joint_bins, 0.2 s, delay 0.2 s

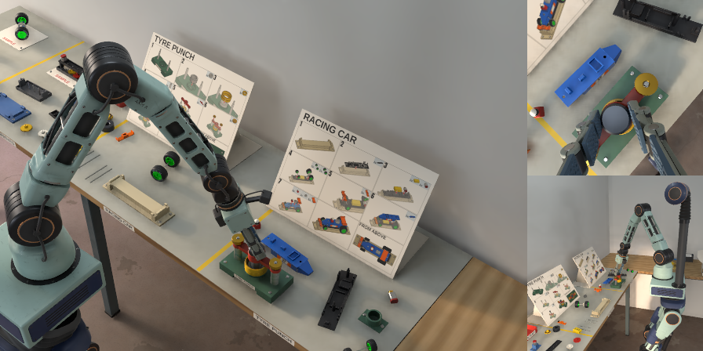R joints 32 28 -3 125 4 7 -1, 430 -280 117, 28 -21 -94, -61 -80 0, 39. Torso joints 398. Base. Camera -517 -988 1414, 60 44 -67, 60 -80 2

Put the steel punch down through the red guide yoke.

128 128 128 128 128 128 128 91 128 128 128 128
